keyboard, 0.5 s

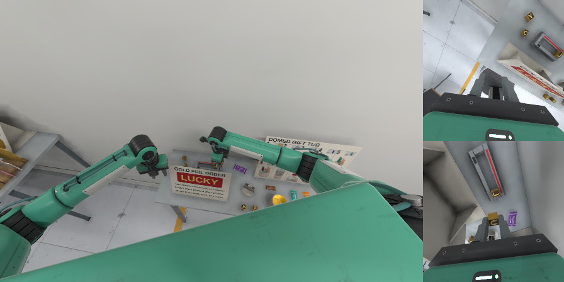R 50 737 417, 11 99 -2, 37 -2 93, 23. L -231 651 305, 0 100 0, 97 0 24, 40. Base. Camera 875, 0 80 60, 100 0 0

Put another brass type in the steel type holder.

R> a50 f48 w28 k1 q11 l2 x23 L> a1
